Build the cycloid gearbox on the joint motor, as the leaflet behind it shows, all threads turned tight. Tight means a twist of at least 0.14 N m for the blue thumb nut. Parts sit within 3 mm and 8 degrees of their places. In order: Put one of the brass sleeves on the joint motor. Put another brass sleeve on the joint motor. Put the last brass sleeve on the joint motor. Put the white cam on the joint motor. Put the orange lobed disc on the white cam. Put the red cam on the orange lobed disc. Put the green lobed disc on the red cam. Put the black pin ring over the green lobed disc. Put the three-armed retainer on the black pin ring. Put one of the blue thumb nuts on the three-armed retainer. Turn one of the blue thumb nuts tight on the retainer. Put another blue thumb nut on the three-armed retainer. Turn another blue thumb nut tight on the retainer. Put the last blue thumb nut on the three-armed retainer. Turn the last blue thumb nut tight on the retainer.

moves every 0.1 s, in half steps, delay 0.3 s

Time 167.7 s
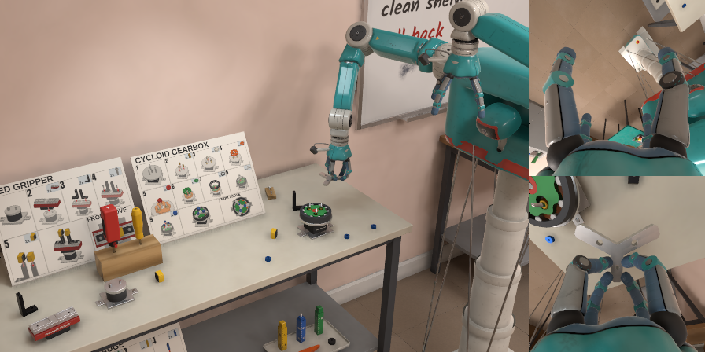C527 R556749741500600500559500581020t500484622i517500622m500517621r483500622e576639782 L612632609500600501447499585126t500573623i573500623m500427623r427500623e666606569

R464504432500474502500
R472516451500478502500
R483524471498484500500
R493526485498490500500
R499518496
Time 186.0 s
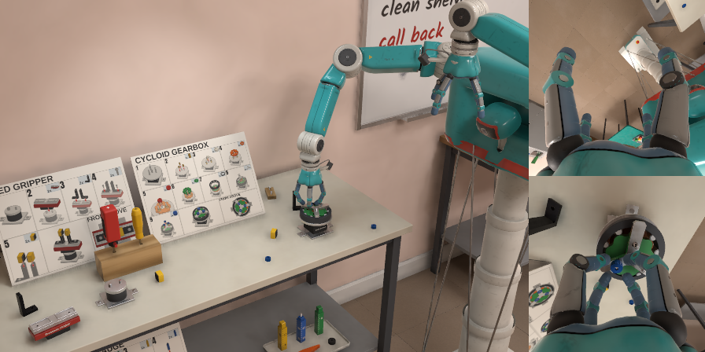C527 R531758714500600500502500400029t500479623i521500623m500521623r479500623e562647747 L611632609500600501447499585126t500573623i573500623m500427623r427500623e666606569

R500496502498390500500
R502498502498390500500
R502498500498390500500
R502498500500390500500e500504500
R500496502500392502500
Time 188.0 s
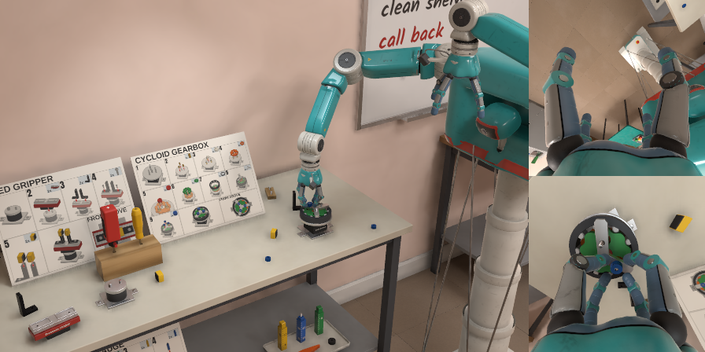C527 R531758714500600500426500567029t500479623i521500623m500521623r479500623e564654755 L611632609500600501447499585126t500573623i573500623m500427623r427500623e666606569

R500496502500390500500
R502496500500394500500
R502500502500422500500
R502504502500450500500
R500502502500474500500
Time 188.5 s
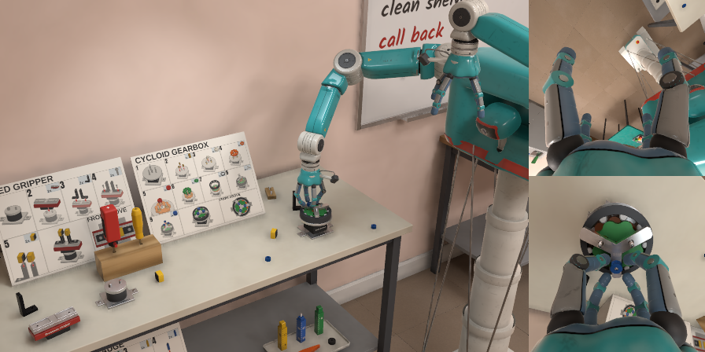C527 R531758714500600500407500462029t500479623i521500623m500521623r479500623e564655756 L611632609500600501447499585126t500573623i573500623m500427623r427500623e666606569

hold
hold
hold
Rt500505500i495500500m500495500r506500500
hold
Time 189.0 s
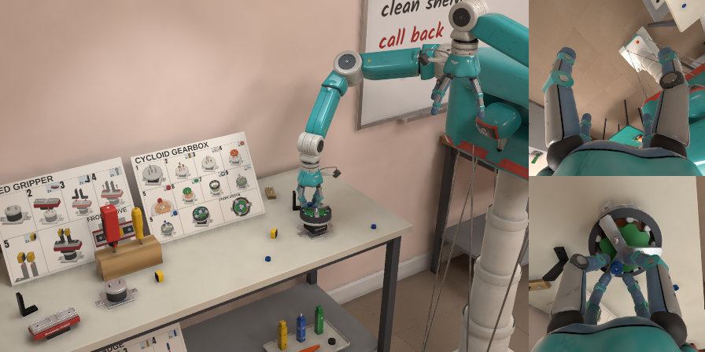C527 R531759714500600500431500427029t500479623i521500623m500521623r479500623e565656756 L611632609500600501447499585126t500573623i573500623m500427623r427500623e666606569

Rt500505500i495500500m500495500r506500500
Rt500505500i495500500m500495500r505500500
Rt500504498i494500497m500494497r507500497
Rt500512494i483500491m500482491r518500490
R502498500t500517490i477500485m500477485r524500484
Rt500515491i479500487m500479487r522500486
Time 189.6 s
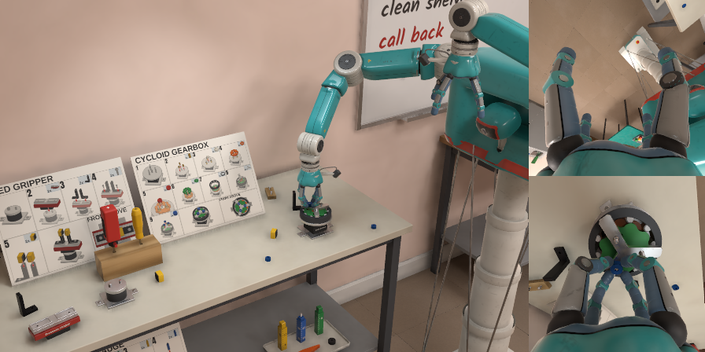C527 R531759714500600500431500427018t500484623i516500623m500516623r485500624e565656756 L611632609500600501447499585126t500573623i573500623m500427623r427500623e666606569

R502496500500524500500t500515491i479500487r522500486
R502496500500564500500
R502496500500594500500t500515491m500479486r523500485
R502496500500604500500i478500486m500478486e496494493
R502496500500606500500t500516490m500478485r524500484
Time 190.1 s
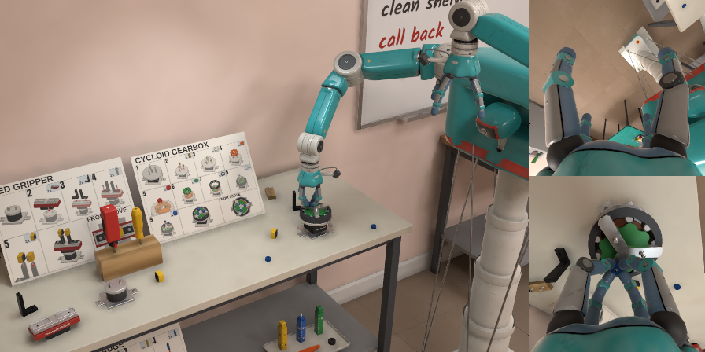C527 R531759714500600500430500429012t500487622i513500622m500512622r488500622e564656756 L611632609500600501447499585126t500573623i573500623m500427623r427500623e666606569

R502496500500604500500i477500485m500477485
R502496500500606500500
R502494500500606500500m500477484r525500483
R502496500500606500500
R502496498500606500500
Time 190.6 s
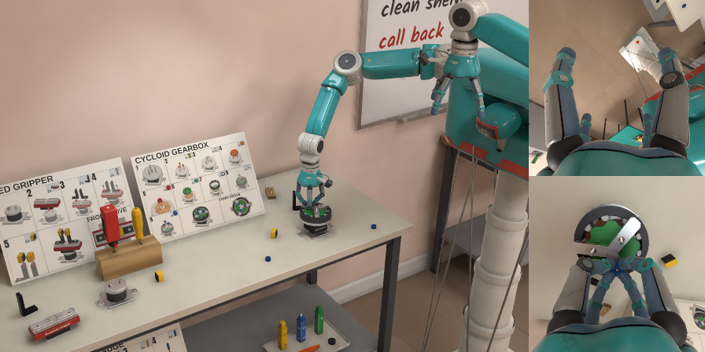C527 R531759714500600500402500518011t500487622i513500622m500512622r488500622e564655755 L611632609500600501447499585126t500573623i573500623m500427623r427500623e666606569

R502494498500606500500e495492489
R502494498500604500500t500517489i476500484m500476483r525500482
R500496498500606500500
R500494498500604502500
R500494500500606502500m500475483r526500482
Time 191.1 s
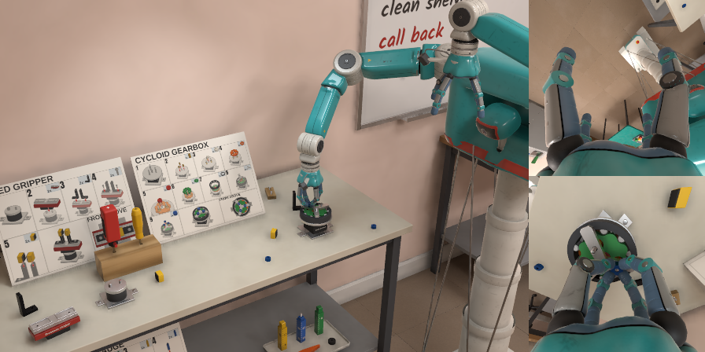C527 R531759714500600500451500587011t500487622i513500622m500512622r488500622e564654754 L611632609500600501447499585126t500573623i573500623m500427623r427500623e666606569

R500496500500606500500i475500483
R500494500500604500500m500475482r526500481
R500494500502604500500e498490490
R500494500502606500500
R500494500500606500500
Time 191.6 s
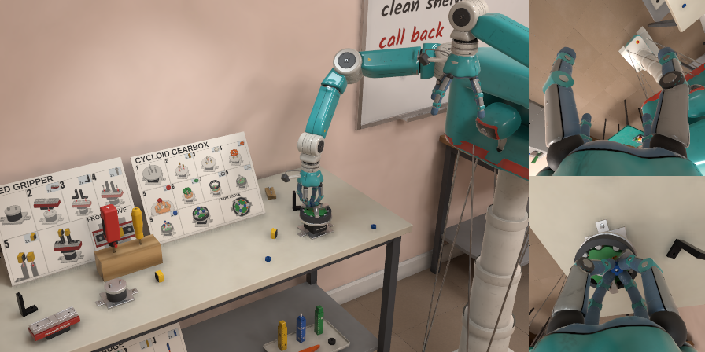C527 R531759714500600500554500584011t500487622i513500622m500512622r488500622e563653753 L611632609500600501447499585126t500573623i573500623m500427623r427500623e666606569

R500494500500606502500
R500494500500606500500
R500494500500606500500
R500494500500606500500e497486488
R500494500500606500500
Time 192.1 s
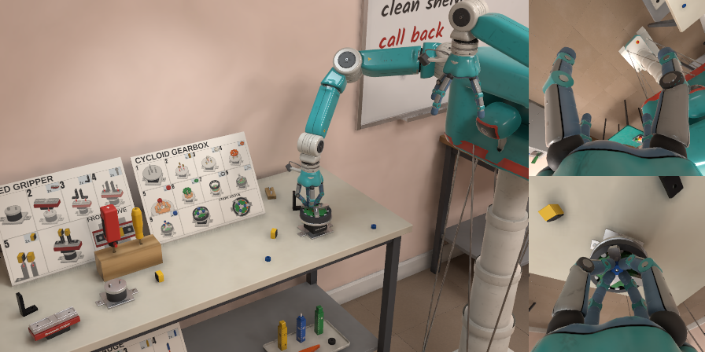C527 R531759714500600500599500513011t500487622i513500622m500512622r488500622e563652751 L611632609500600501447499585126t500573623i573500623m500427623r427500623e666605569

R502494500502604500500
R502494500502604500500
R502496502500606500500
R502494502500606500500
R502494500500606500500
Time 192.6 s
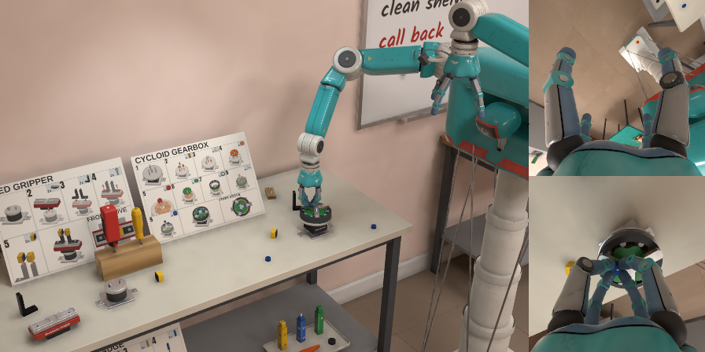C527 R531759714500600500566500425011t500487622i513500622m500512622r488500622e562650749 L611632609500600501447499585126t500573623i573500623m500427623r427500623e666605569

R502494500500582500500
R502494500500540500500t500518488i474499482m500475482r526499481
hold
R502494500500502500500
hold
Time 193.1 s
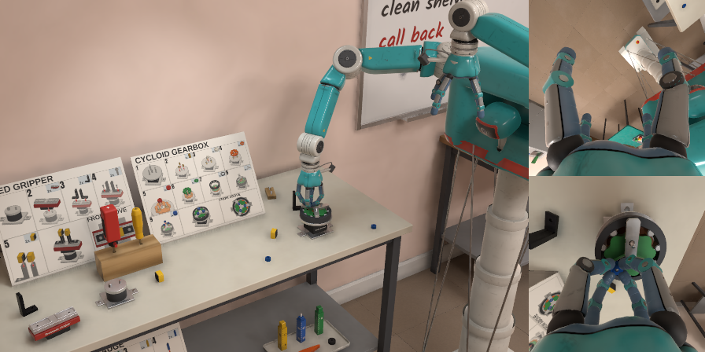C527 R531759714500600500472500404011t500487622i513500622m500512622r488500622e562648746 L611632609500600501447499585126t500573623i573500623m500427623r427500623e666605569

hold
Rt500510495i486500492m500486492r515500492
Rt500501500i499500500m500499500r501500500
Rt500499500i501500500m500501500r499500500
Rt500498500i502500500m500503500r498500500
R502496502t500497499i503500499m500503499r497500499
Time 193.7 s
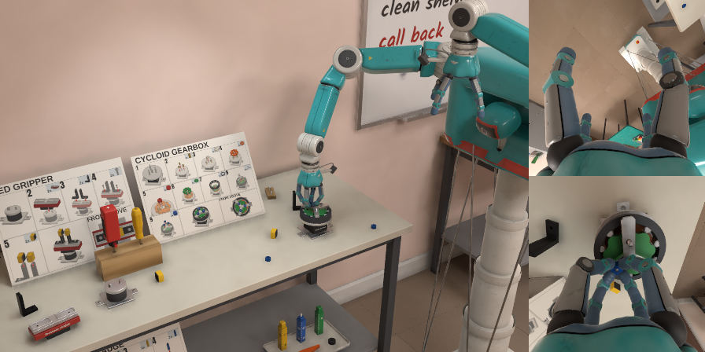C527 R531759714500600500467500406012t500487622i513500622m500512622r487500622e562648745 L611632609500600501447499585126t500573623i573500623m500427623r427500623e666605569

Rt500497499i504500499m500504499r497500499
Ri503500500m500503500
Rt500498500i503500501m500504501r496500500
Rt500498501i503500501r496500501
R502496502t500498501m500503501
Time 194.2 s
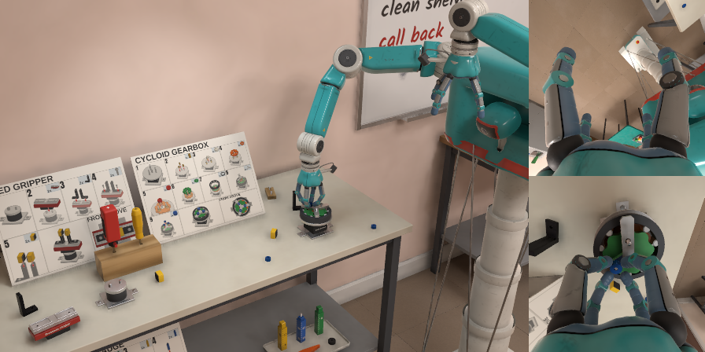C527 R531759714500600500467500406021t500482622i517500621m500516621r483500622e562647746 L611632609500600501447499585126t500573623i573500623m500427623r427500623e666605569

R502494502500496500500t500498501i502500501
R500494502500490500500m500502501
R500494500500466500500
R502496502500428500500r499500500
R502496502500400500500
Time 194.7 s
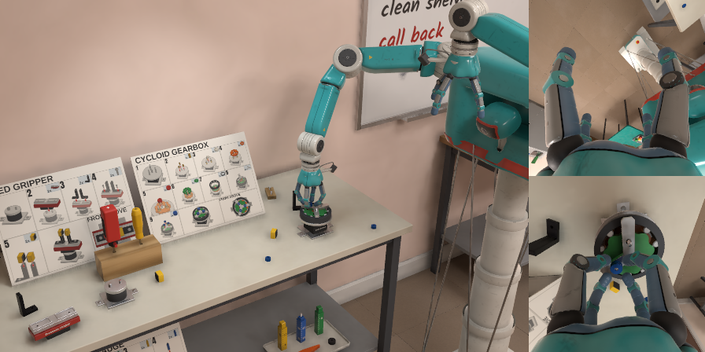C527 R531759714500600500469500405027t500479623i521500623m500520623r480500623e562647746 L611632609500600501447499585126t500573623i573500623m500427623r427500623e666605569

R502498500498392500500
R500498500498392500500
R500496502500390500500
R500496502500390502500
R502498502500392500500
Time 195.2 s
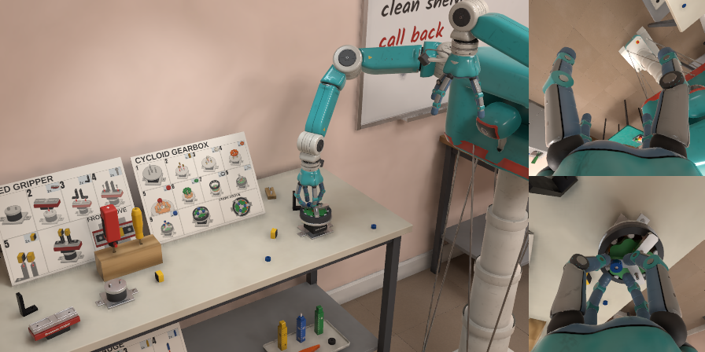C527 R531758714500600500533500406028t500479623i521500623m500521623r479500623e562649748 L611632609500600501447499585126t500573623i573500623m500427623r427500623e666605569

R502498500498392500500e501506506
R502498500498390500500
R502496502500390500500
R502496502500392500500
R500496500498392500500
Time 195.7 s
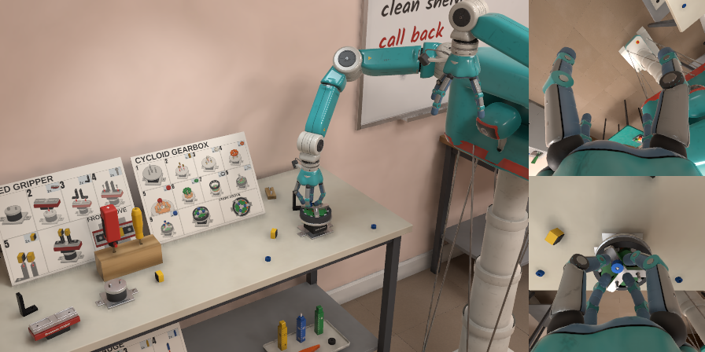C527 R531758714500600500599500488028t500479623i521500623m500521623r479500623e563651751 L611632609500600501447499585126t500573623i573500623m500427623r427500623e666606569

R502498502498390500500
R502498502500390500500e500502500
R502496500500390500500
R500496500498390500500
R500498502498390500500
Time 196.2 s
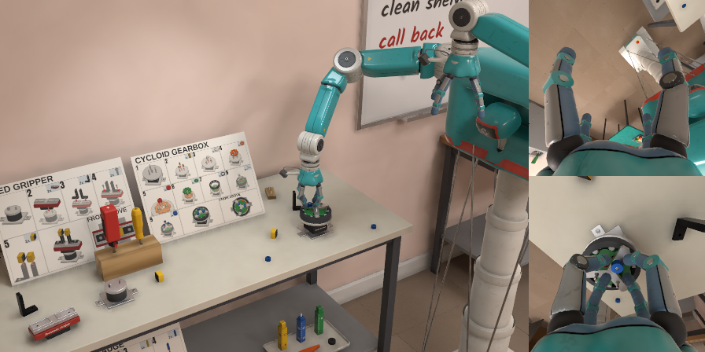C527 R531758714500600500563500578028t500479623i521500623m500521623r479500623e563653753 L611632609500600501447499585126t500573623i573500623m500427623r427500623e666606569

R502498502500390500500
R502498500500392500500
R502496500498390500500
R500496502498390500500e500500502
R500498502500390500500
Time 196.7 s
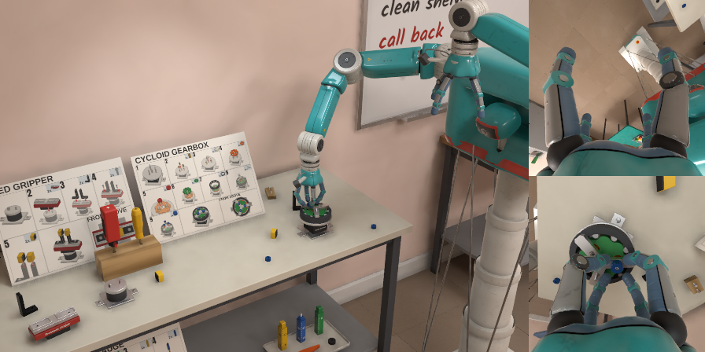C527 R531758714500600500477500597028t500479623i521500623m500521623r479500623e564654754 L611632609500600501447499585126t500573623i573500623m500427623r427500623e666606569

R502498500500392500500
R502498502500392500500
R500496502498390500500
R500496502498390500500
R502498500500390500500e500502498
